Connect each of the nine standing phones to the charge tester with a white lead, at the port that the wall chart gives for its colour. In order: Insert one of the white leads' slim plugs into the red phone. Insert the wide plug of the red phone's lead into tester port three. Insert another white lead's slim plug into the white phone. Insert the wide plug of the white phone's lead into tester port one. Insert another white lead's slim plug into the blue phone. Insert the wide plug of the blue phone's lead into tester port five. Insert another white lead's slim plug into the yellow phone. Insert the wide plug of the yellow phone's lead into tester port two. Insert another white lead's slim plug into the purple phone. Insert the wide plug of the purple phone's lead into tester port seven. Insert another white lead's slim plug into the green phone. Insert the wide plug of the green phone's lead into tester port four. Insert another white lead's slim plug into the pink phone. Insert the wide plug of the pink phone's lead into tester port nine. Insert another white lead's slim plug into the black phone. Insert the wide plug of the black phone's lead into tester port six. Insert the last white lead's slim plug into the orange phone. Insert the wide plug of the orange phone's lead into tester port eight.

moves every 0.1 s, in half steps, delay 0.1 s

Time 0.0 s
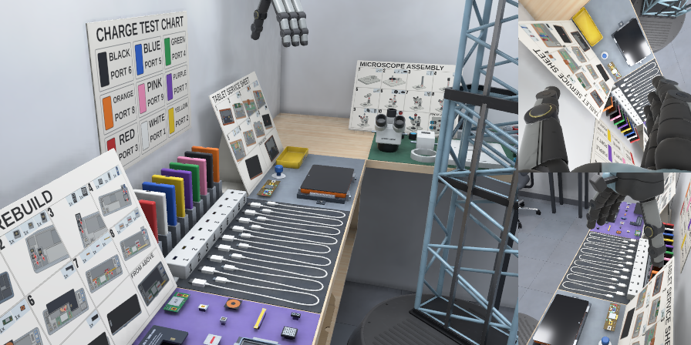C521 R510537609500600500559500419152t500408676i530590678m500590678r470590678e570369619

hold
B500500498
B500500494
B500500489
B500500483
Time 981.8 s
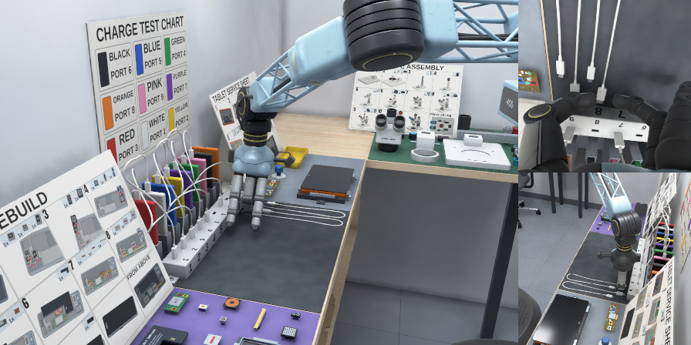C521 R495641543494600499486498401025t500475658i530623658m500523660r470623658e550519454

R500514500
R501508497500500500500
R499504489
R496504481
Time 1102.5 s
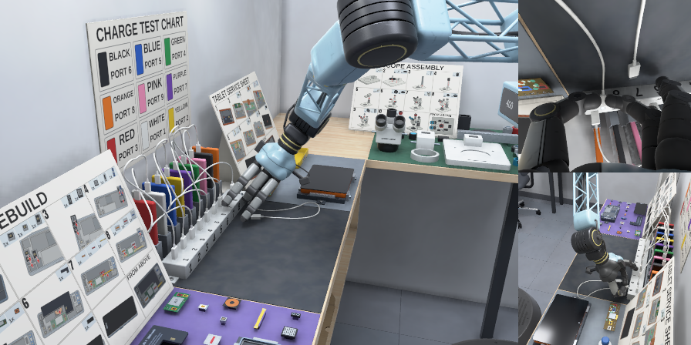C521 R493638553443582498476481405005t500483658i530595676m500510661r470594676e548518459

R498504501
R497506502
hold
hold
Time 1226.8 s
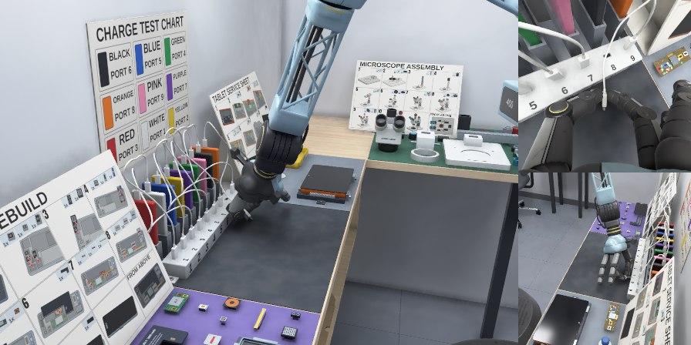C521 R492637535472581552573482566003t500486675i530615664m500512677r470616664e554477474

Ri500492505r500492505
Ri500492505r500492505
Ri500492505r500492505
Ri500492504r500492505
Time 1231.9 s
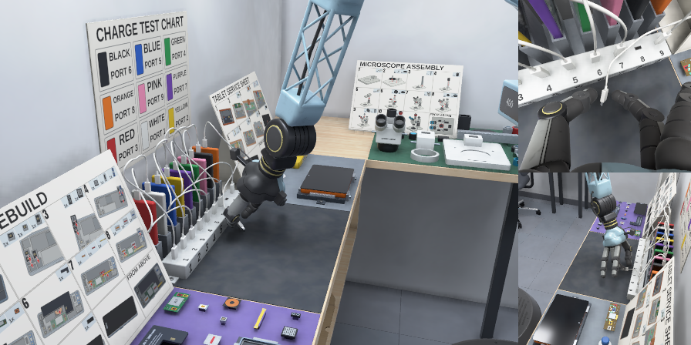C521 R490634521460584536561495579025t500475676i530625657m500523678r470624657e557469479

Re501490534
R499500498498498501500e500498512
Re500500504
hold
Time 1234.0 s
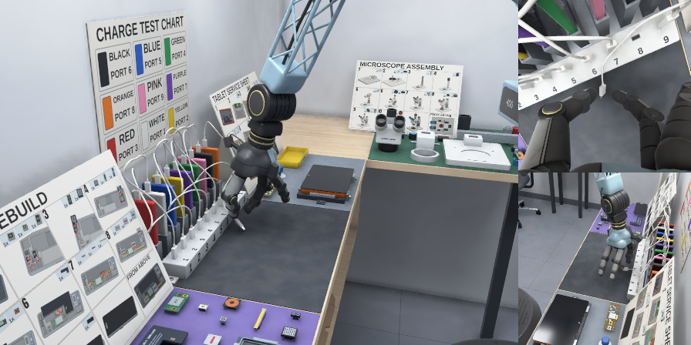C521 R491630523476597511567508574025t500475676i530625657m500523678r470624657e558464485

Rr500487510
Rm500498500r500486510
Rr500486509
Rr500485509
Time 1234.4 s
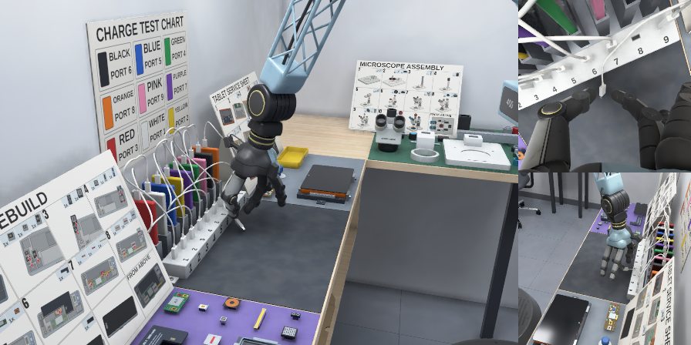C521 R491630523476596511567508574024t500474676i530625657m500521678r470611667e558465485

Rr500485508
Rr500485507
Rr500485507
Rr500484506
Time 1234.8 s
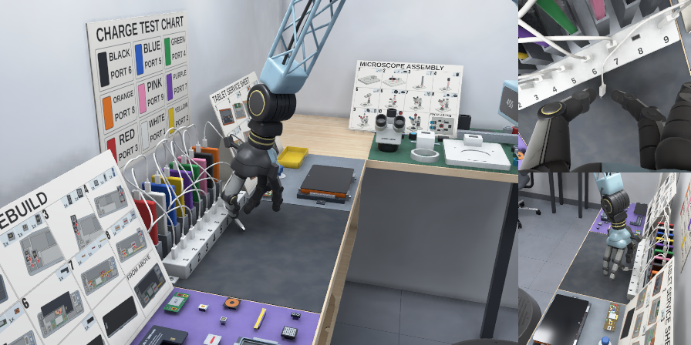C521 R491630523476596511567508574023t500474676i530625657m500521678r470594676e558465485

Rr500484505
Rr500484505
Rr500484504
Rr500484503
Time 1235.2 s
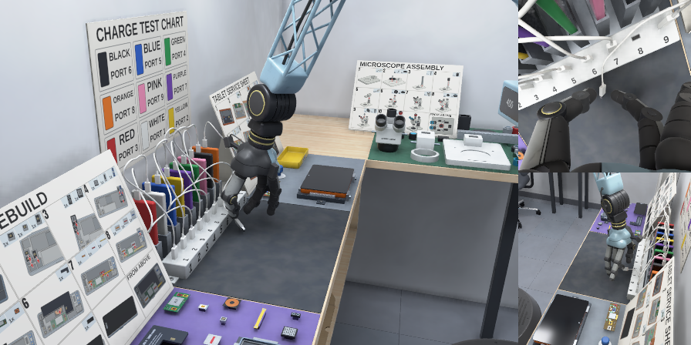C521 R491630523476596511567508574023t500474676i530625657m500521678r470575683e558465485

Rr500504497
Rr500485502
Rr500484501
Rr500484502
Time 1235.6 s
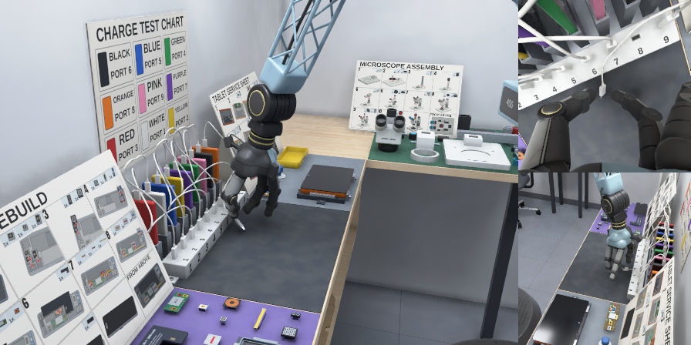C521 R491630523476596511567508574023t500474676i530625657m500521678r470564684e558465485

Rr500484500
Rr500484499
Rr500484499
Rr500484498
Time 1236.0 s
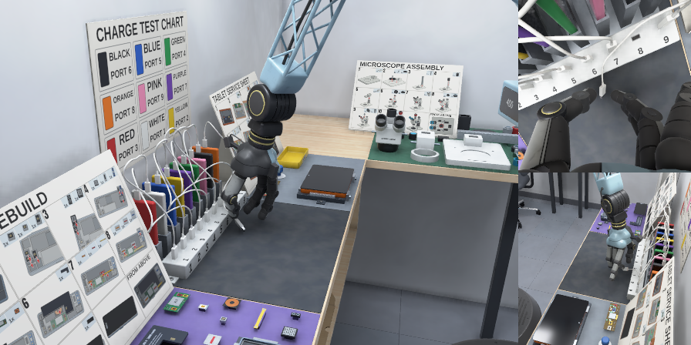C521 R491630523476596511567508574023t500474676i530625657m500521678r470542685e558465485

Rr500484498
Rr500484497
Rr500485496
Rt500499500r500485496
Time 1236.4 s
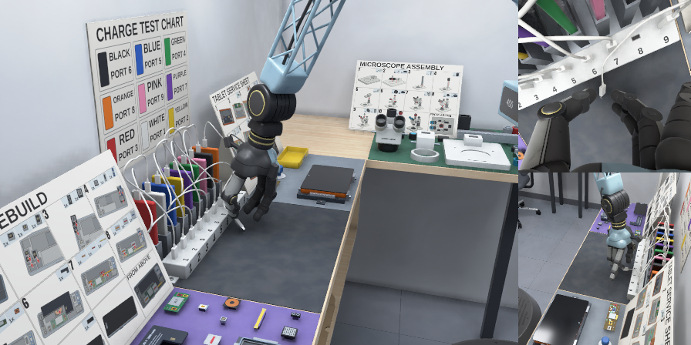C521 R491630523476596511567508574023t500474676i530625657m500521678r470524682e558465485

Rr500485495
Rr500487495
Rr500491496
Rr500494496
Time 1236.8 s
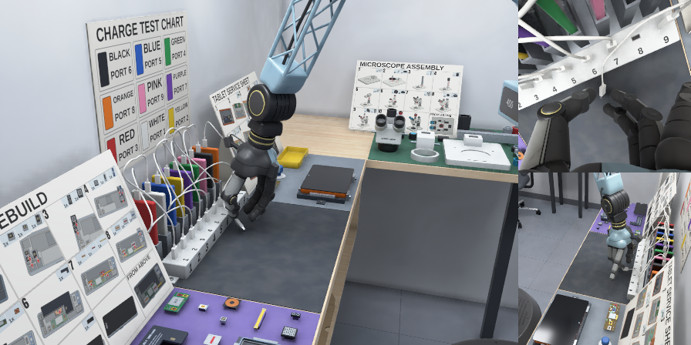C521 R491630523476596511567508574024t500473676i530625657m500521678r470507676e558465485

Rr500496496
Rr500497497
Rr500497497
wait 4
R498510501
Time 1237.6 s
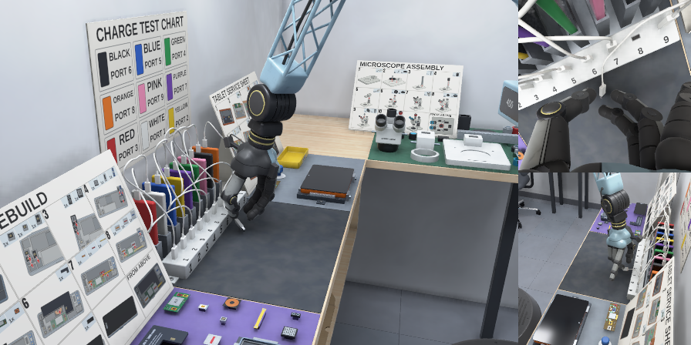C521 R491630523476596511567508574024t500473676i530625657m500521678r470500671e558465485

R497520502500502500500
R498524504502502499500
R499522503502502499500
R497518502
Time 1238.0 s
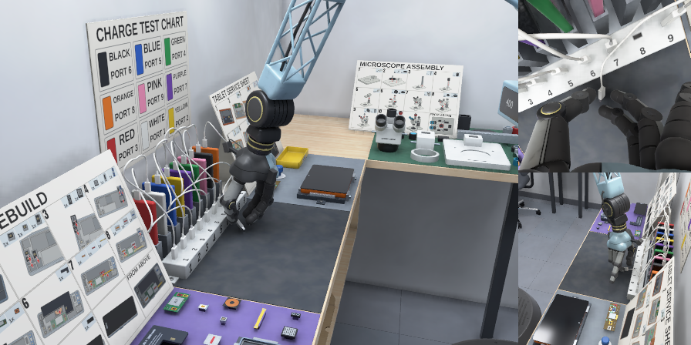C521 R490634524477597512568507573024t500473676i530625657m500521678r470500671e557467485

R493512504
R495506503
R497504499
R496504498
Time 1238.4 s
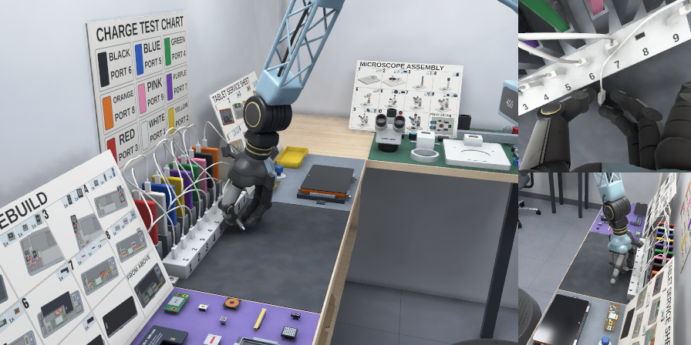C521 R489637524477597512568507573024t500473676i530625657m500521678r470500671e555470485

R494504497
R493504495
R493502495
hold
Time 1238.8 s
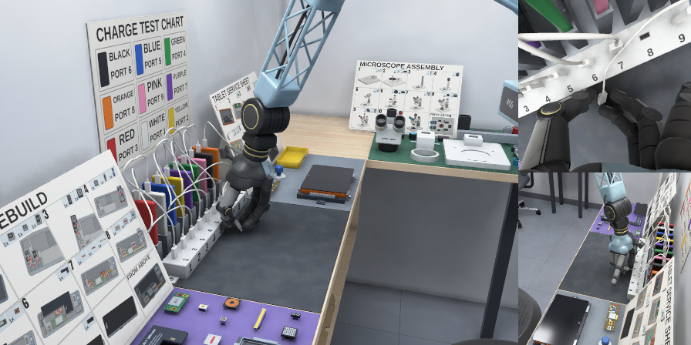C521 R488638523477597512568507573024t500473676i530625657m500521678r470500671e555472484

R497500499
hold
Rt500500499
Rt500499499
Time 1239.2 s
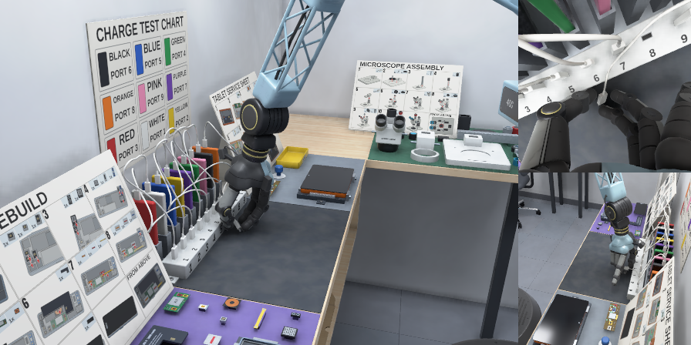C521 R487638523477597512568507573024t500474676i530625657m500521678r470500671e554472483

hold
Rt500498500
Rt500498501
Rt500497502
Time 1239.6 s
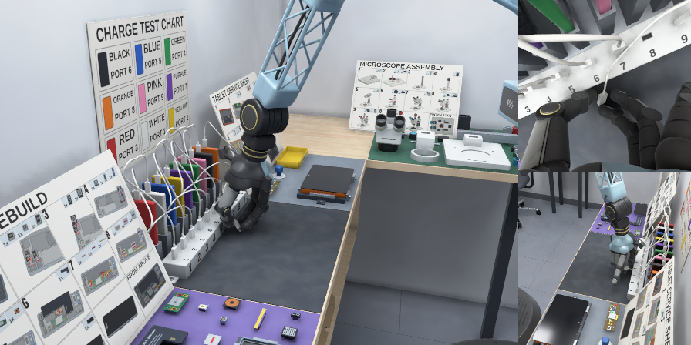C521 R487638523477597512568507573024t500474675i530625657m500521678r470500671e554472483

hold
Rt500497503
hold
Rt500498502
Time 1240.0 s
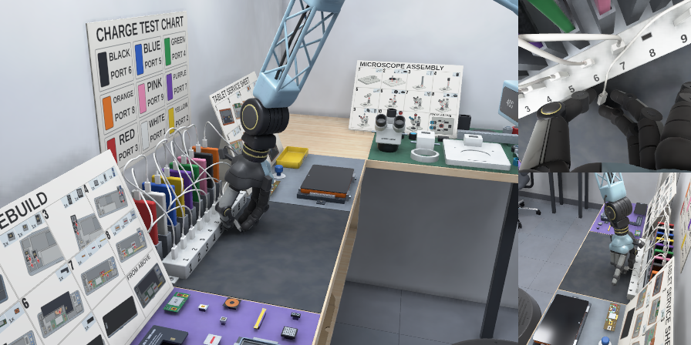C521 R488638523477597512568507573024t500473677i530625657m500521678r470500671e554472483

Rt500498500
R498500501501500502500t500498499
R498500501507502508500t500498497
R501498502511502512500t500498496
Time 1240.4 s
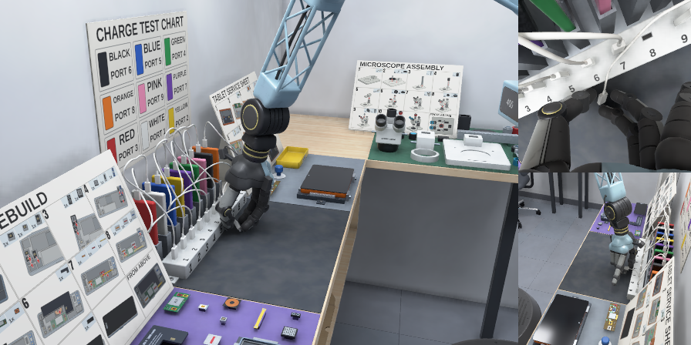C521 R488638523476596513568507573024t500474676i530625657m500521678r470500671e554472484

R501496502509502508500
Rt500498499
Rt500499502
Rt500499504
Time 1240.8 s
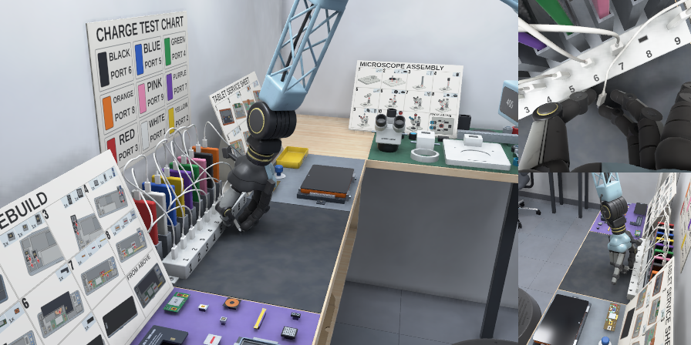C521 R488637523471594518568507573024t500473673i530625657m500521678r470500671e555470485

Rt500502505
R498502501t500504504
Rt500503502r500495495
hold
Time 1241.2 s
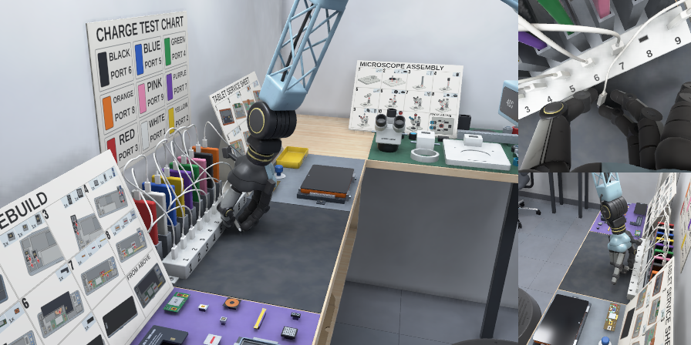C521 R488637523471594518568507573021t500476677i530625657m500521678r470500671e555470485

Rt500499499r500495495
Rt500497497r500497497
Rt500495496r500498499
Rt500494496r500499500
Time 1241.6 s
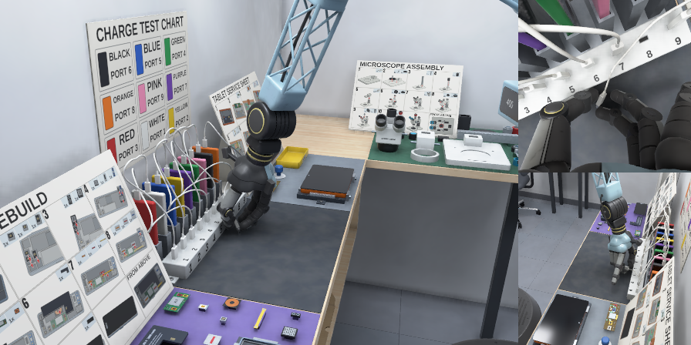C521 R487637523471594518568507573021t500477676i530625657m500521678r470494665e555470485

Rt500494497
Rt500495500
Rt500497504
Rt500501505
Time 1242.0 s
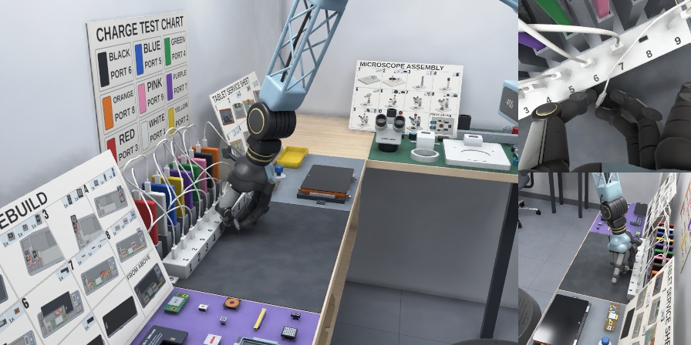C521 R488637523471594518568507573024t500473672i530625657m500521678r470494665e555470485

hold
hold
hold
Rt500501501m500493501
Rt500511501
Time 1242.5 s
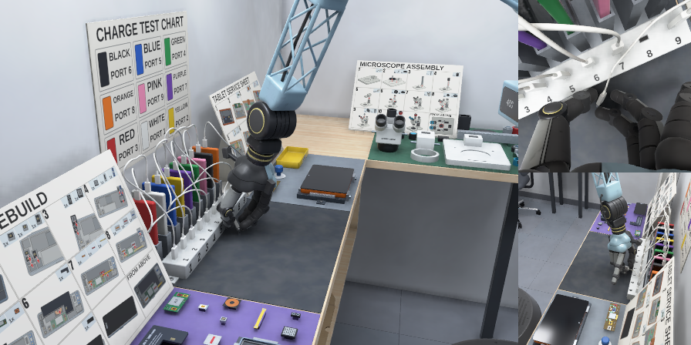C521 R488637523471594518568507573022t500475676i530625657m500521678r470494665e555470485

Rm500492500
Rm500494499
hold
Rt500505500m500494499
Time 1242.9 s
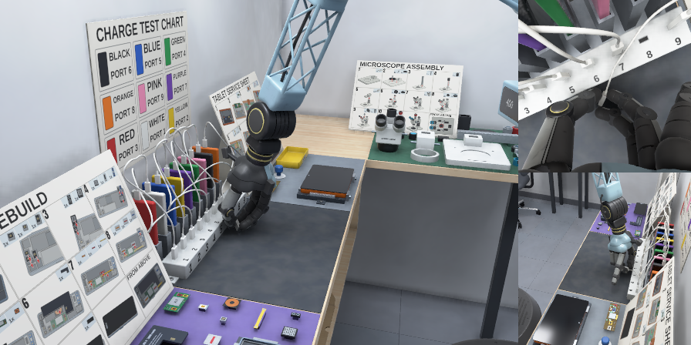C521 R487637523471594518568507573007t500484678i530625657m500514679r470494665e555470485

Rt500506500m500491498
Rt500507500m500489497
Rt500507499m500487495
Rt500507499m500486494
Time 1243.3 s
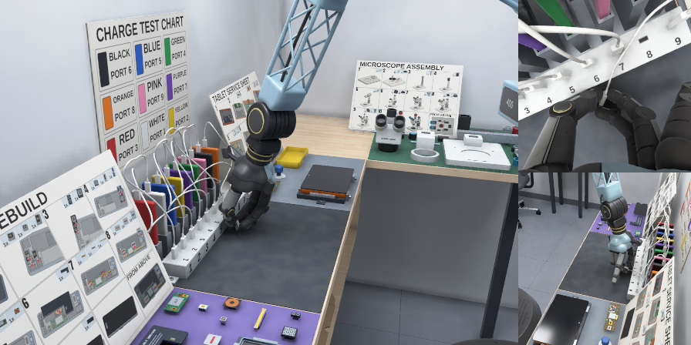C521 R487637523471594518568507573005t500485679i530625657m500513680r470494665e555470485

hold
hold
R503494498
R506486494
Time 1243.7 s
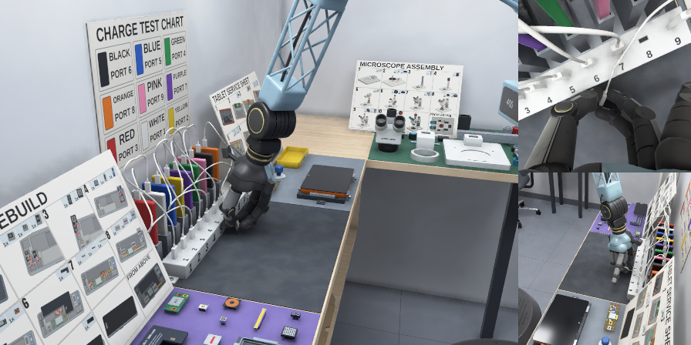C521 R487637523471594518568507573004t500485680i530625657m500513680r470494665e555470485

R504484491
R500486488
R498488488
R498488485
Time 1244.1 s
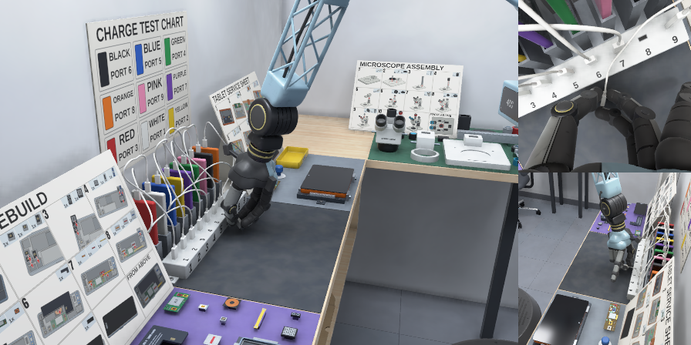C521 R488635521471594518568507573004t500485680i530625657m500512679r470494665e557468482

hold
hold
R500500500
hold
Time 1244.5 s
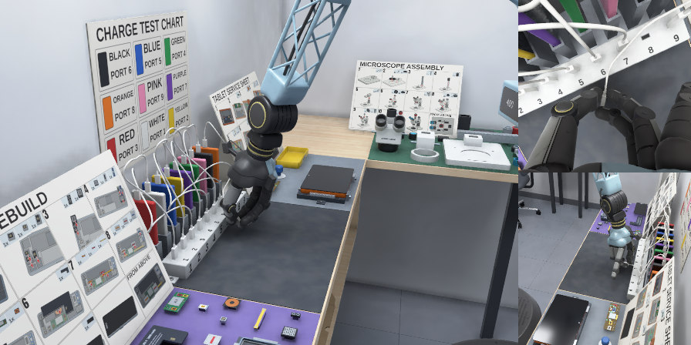C521 R488633519471594518568507573004t500485680i530625657m500512679r470494665e558468479

hold
hold
R496500484504492500500
R490502466511486499500
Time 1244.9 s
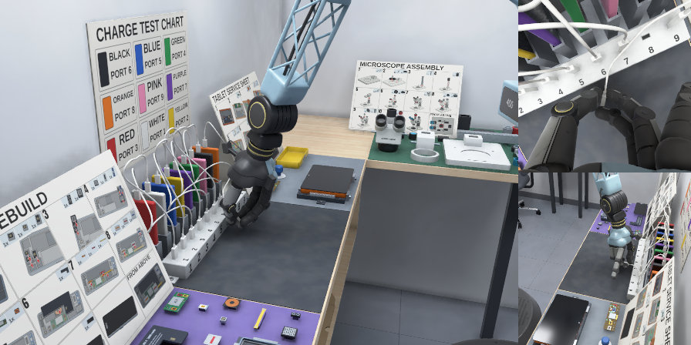C521 R488633519471594518568507573004t500485680i530625657m500512679r470494665e558468478

R489502456513484499500
R489502456513484499500
R492502461514484497500
R491504459512486498500
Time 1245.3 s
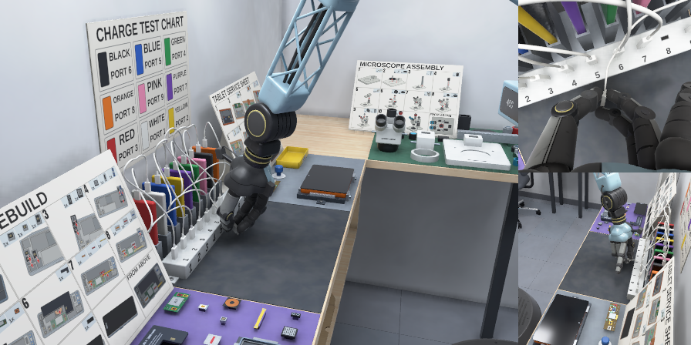C521 R486633511470593522560500580003t500485680i530625657m500512679r470494665e559471465

R486508462509492500500
R485512474
R491512484
R496506493
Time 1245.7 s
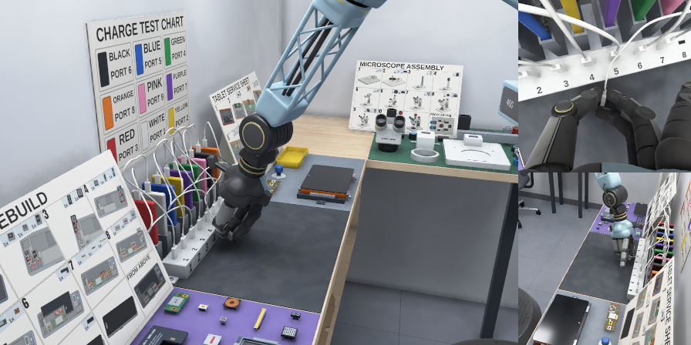C521 R483635504470592526554494584003t500485680i530625657m500512679r470494665e562478450

hold
R500502500
hold
R500500500
